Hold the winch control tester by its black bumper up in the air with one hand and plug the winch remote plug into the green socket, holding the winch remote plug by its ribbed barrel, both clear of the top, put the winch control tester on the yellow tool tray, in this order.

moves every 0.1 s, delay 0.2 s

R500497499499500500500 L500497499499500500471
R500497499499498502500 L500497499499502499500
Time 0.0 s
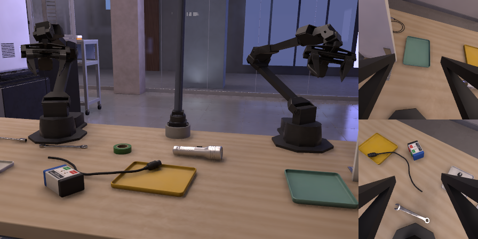C514 R397532516525567430408495462066 L611532494477562425403485517066

R501496498499495505500 L499496498500506496500
R501497497498492509500 L498497499500511493500
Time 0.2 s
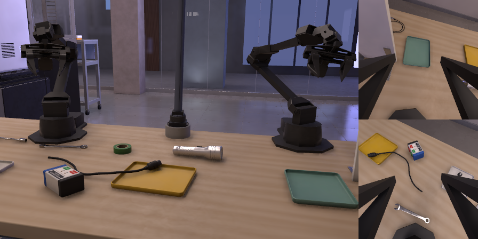C514 R397532516525567430408495462066 L611532494477562425403485517065

R502497496498488512500 L496498498501516490500
R503497494497486515500 L493498498501520488500
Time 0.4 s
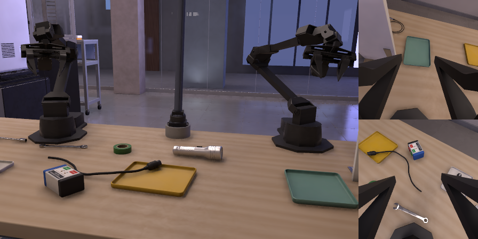C514 R397532516525567430408493461066 L611532494477562425403487519047

R504497492496485516500 L490498496501521487500
R505497491496484516500 L487499496500522486500
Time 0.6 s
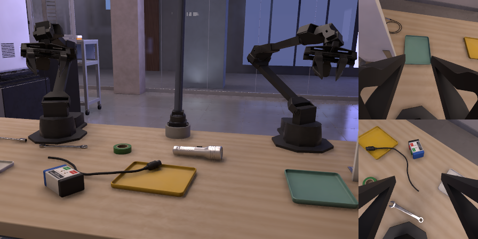C514 R397532516525568431412485454066 L610533494474565428404493529037

R506498489495484516500 L484500496499522486500
R506499488495483516500 L482501495499522486500
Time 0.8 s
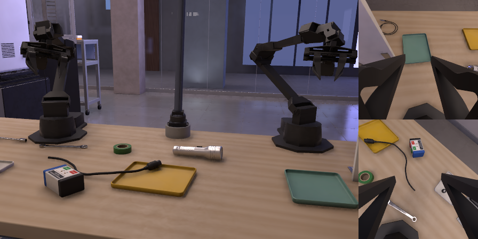C514 R397533515524569432417479449066 L609533494471566431407498537037

R507499486496483516500 L479500495499522487500
R508500485496483516500 L476501495498523487500
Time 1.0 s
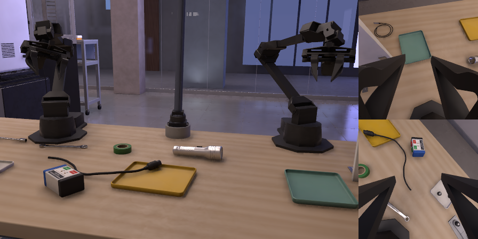C514 R398533514524570433424471442066 L607534494468569435412505548037

R509500484496484516500 L473501495497523487500
R510501482495483516500 L470502495497524487500
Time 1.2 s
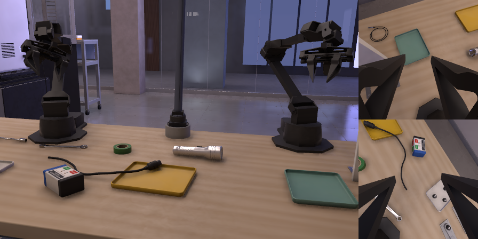C514 R399534512524572434435462435066 L603535493465572440421512560037

R511501481495483516500 L468503494497523488500
R511501480495483516500 L466504494497524488500
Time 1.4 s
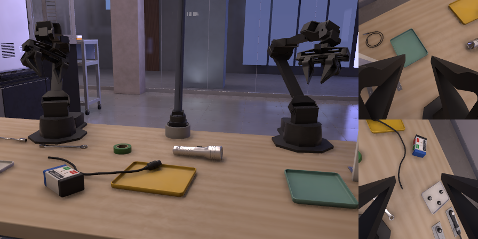C514 R400535510523573436444456430066 L599536493463574443430518569037

R511501480496483515500 L465504494496524488500
R511502479496483515500 L463504494496524488500
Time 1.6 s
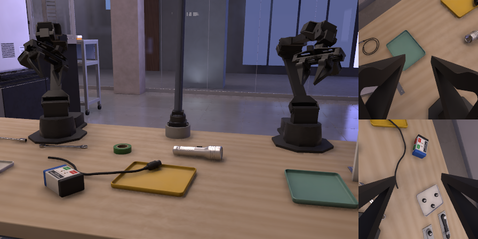C514 R401536508523574436456450426066 L594537493461576448441523577037

R511503478496482515500 L462504494495524488500
R512503477495482515500 L460504494495524489500
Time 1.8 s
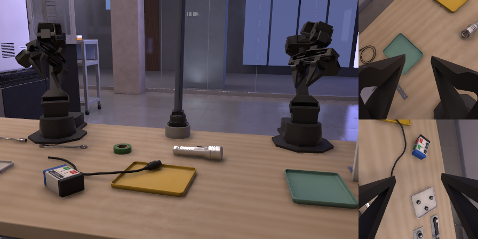C514 R403537505522575438467445423066 L589539492460578452453527584037

R512503476495482515500 L458504494495525489500
R513503476495482515500 L457505494495525489500
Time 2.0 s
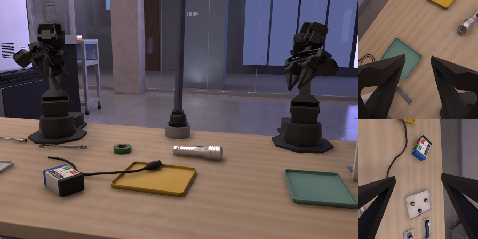C514 R404539502522576439480442421066 L583540492459580456465531588037

R514503475496482514500 L456506493495525490500
R515503475496482514500 L455507493495524490500
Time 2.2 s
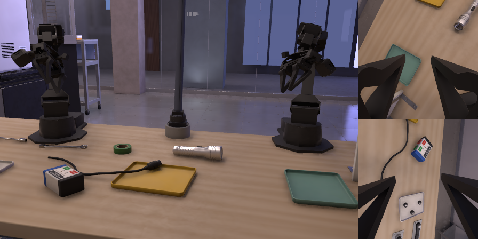C514 R406540499521577440493440421066 L577542491459582460479535591037

R516504475496482514500 L454507493494524491500
R516504474495482514500 L454507494494524491500
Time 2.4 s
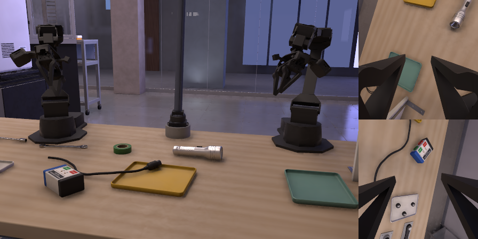C514 R407541496521578441506439421066 L571543491458583464494537593037

R516505474495482514500 L453507494494525491500
R516505474495481514500 L453508494495525491500
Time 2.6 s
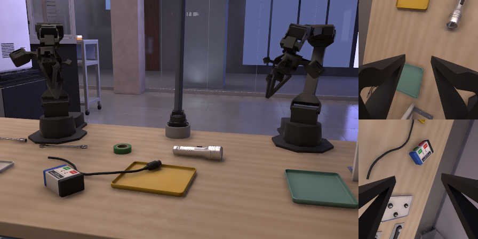C514 R409543492520579442518439423066 L564545490459585467508539592037

R516506473495481514500 L452509494495524492500
R517506473496481513500 L452510495495524492500
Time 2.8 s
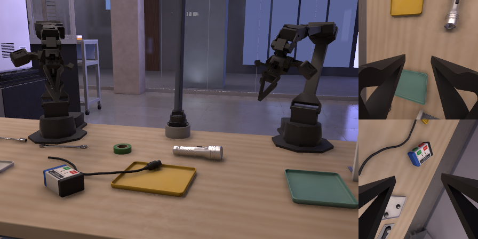C514 R412545489519580443531440426066 L557547490459586471522541589037

R517506473496482513500 L452510495495524492500
R517506473496481513500 L452510494495525492500
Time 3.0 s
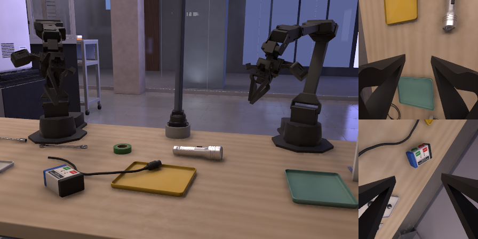C514 R413546486519580443540441430066 L552549489460588474533541585037

R516506473495481513500 L452510493494525492500
R516506473495481513500 L452510493494525493500
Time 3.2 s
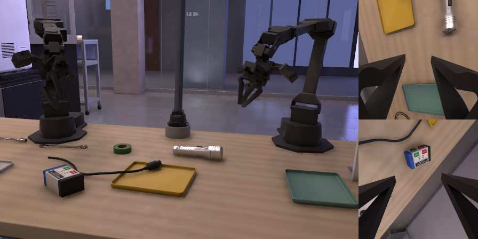C514 R416549481519581445554445436066 L544552489461589478548540578037

R515507474496481513500 L452510494495524493500
R515507474496481513500 L453509494495524493500
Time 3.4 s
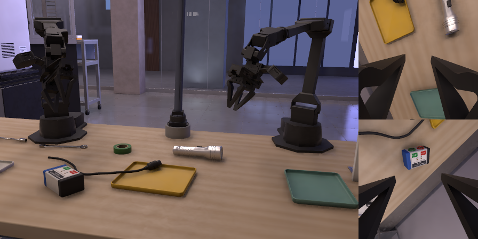C514 R418551478518582446564448444066 L537554488463591480561540569037

R515507474496481513500 L454509495495524493500
R515507473496481512500 L455510494495525493500
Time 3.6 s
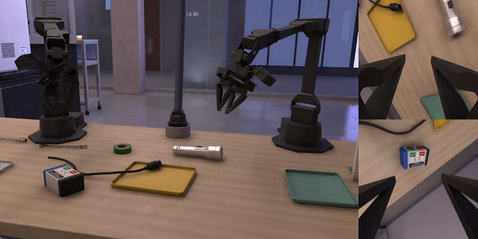C514 R420553474518583447574453451066 L530557487464592483571539559037

R515508474496480512500 L456511494494525494500
R515508474496480512500 L458511495494524494500
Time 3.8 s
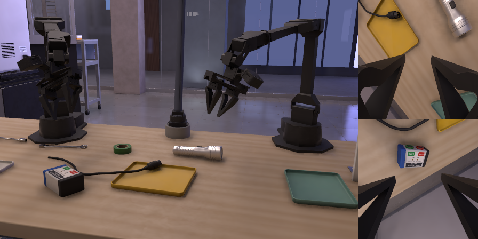C514 R421555471517584448582458460066 L523559486466593486579537548037

R515508475496480512500 L459510496494524494500
R514507476496481511500 L460510497495524494500
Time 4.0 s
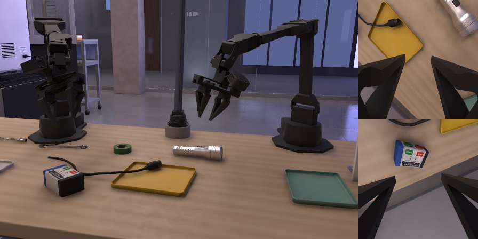C514 R423557467516584449588464470066 L517561486468594488587534536037

R513507477496481512500 L460510496495525494500
R513508478496481512500 L462510496495525494500
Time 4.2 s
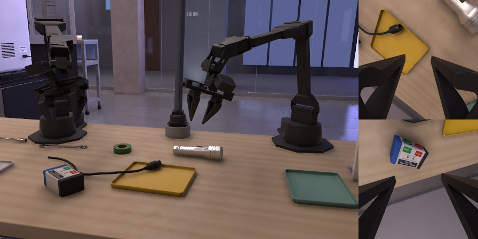C514 R425559464516585450593470480066 L511564485470595489592532523037

R513508478496480512500 L463510495495525494500
R513508478497480511500 L466510495495524495500
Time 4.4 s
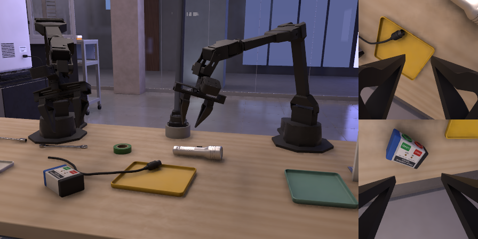C514 R427562461516586451597477490066 L505566485473596491595528510037

R512508479497480511500 L468510495494524495500
R511509480497480511500 L469509495494524495500
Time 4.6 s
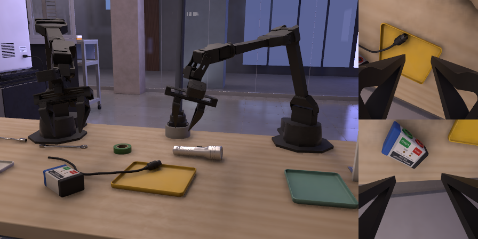C514 R428563459515586451598482498066 L501568484475596492597525499037

R510509481497480511500 L470509496494525495500
R509509482497480511500 L472509496495525495500
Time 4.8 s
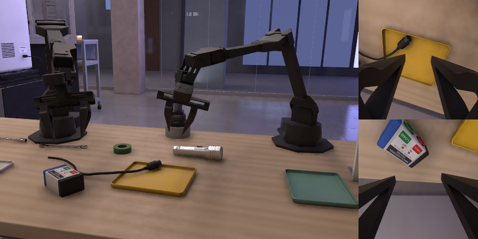C514 R430566455515587453599490513066 L495572484478597493596521483037

R509509483497480511500 L474509496495525495500
R508509485497480510500 L476509496495524495500
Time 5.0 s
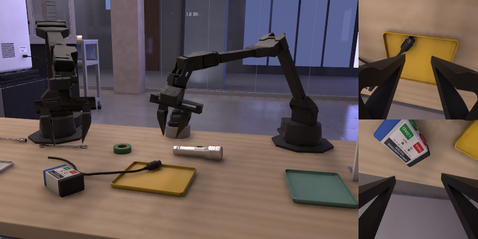C514 R431569452514587454597497524066 L491574483480598493593517469037

R508509486497480510500 L478509497495524495500
R508509487497480510500 L480509498495524495500
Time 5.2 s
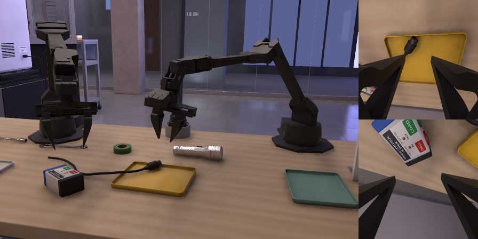C514 R432571450514588455594503534066 L487577482483598494589513456037

R507509487497480510500 L483509499495524496500
R507509489497481510500 L486508499495523496500
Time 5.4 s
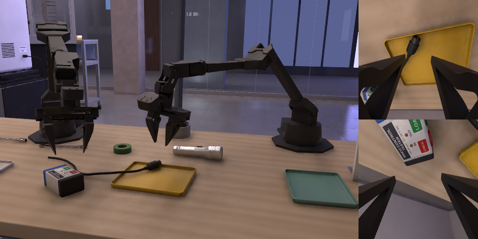C514 R432573449514588455590508542066 L485579482485599494584510447037

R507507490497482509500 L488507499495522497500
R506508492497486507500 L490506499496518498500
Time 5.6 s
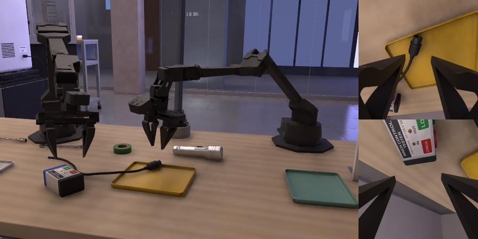C514 R433576448513589456584513552066 L483582482487599494577506436037

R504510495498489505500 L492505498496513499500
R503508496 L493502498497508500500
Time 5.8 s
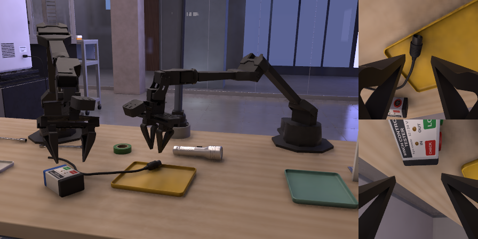C514 R434579446512590457576519562066 L481585482489599493566502425037

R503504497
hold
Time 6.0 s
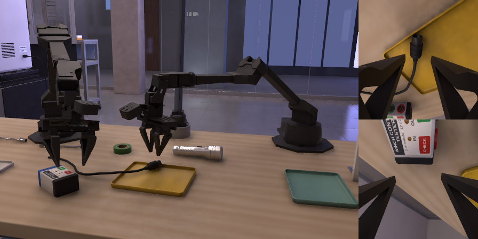C514 R434581446512590458572521566066 L480587482491599492561500421037

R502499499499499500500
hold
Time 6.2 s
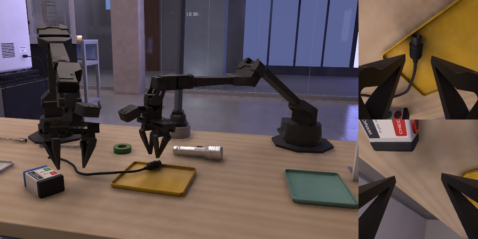C514 R434582446512590458571522567066 L480588481491599492559499419037

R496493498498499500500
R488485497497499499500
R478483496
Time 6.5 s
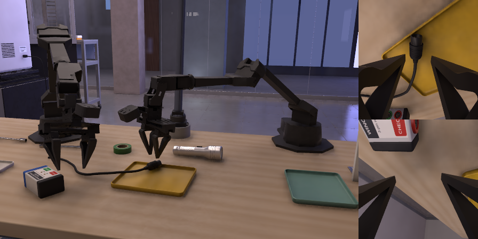C514 R434582446512590458571522567066 L480588481491599492559499419037

R471483495496500498500
R471481495 L497491500
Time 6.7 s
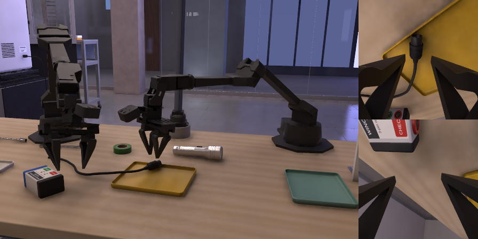C514 R433583446512590458570522568066 L480588481491599492559499419037

R475480495
R482480495495500498500
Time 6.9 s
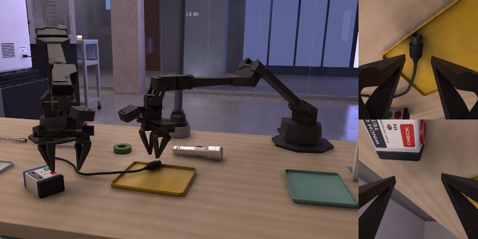C514 R429584445512591459569522569066 L480588481491599492559499419037

hold
hold
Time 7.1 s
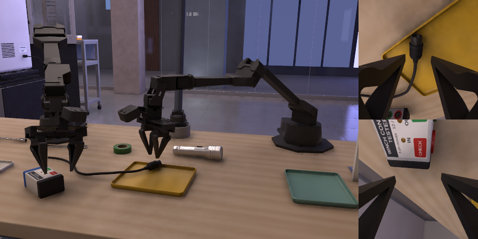C514 R425584445512590459569522569066 L480588481491599492559499419037

hold
hold
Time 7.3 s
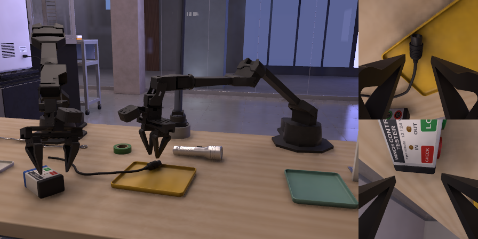C514 R423585445512590459569522569066 L480588481491599492559499419037

R501477497 L498495501499500501500
R502480497495501498500 L498499502
R501491497497501499500 L497503502500500500500
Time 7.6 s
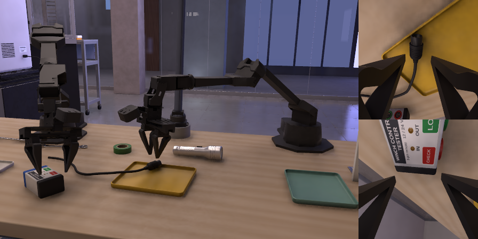C514 R422585445512590459569522569066 L480588481491599492559499419037

R499503498498501499500 L497506502
R498504495 L496507502
